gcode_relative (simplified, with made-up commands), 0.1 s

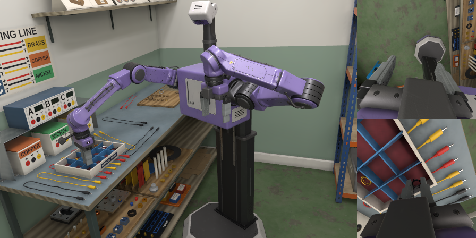R 651 -207 64, 0 0 -100, -6 100 0, 20. L 317 281 302, 0 0 -100, 0 -100 0, 94. Base. Camera 1061 1009 714, -57 -73 -37, -76 64 -8

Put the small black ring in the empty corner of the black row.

T1 G91 G1 X0.8 Y0.0 Z-8.0 A0.0 B0.0 C0.0 S0.4
